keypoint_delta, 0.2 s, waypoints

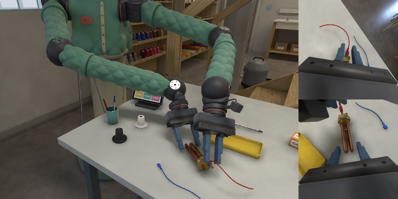R 138 436 572, 21 67 -72, -96 0 -28, 50. L 175 391 450, -16 69 -71, -97 -25 -3, 22. Camera 1253, 0 43 90, 100 -1 0

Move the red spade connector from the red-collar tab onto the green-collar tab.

R499498504505499501496499498 L501495504500501500500501500
